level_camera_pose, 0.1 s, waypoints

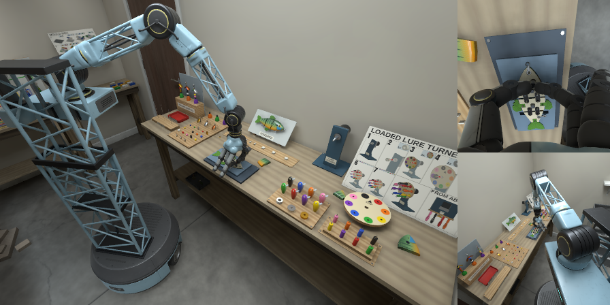R 10 727 896, 0 100 0, -79 0 -61, 4, tips 0 -16 158, 30 117 164, 0 11 160, -30 116 164. Base. Camera 773, -3 59 81, 100 4 0
R502682474500600500421500439004t500500500i500500500m500500500r500500500 B500500500

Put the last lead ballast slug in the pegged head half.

R502682474500600500421500438001t500502499i500504497m500498499r500505496 B499500500
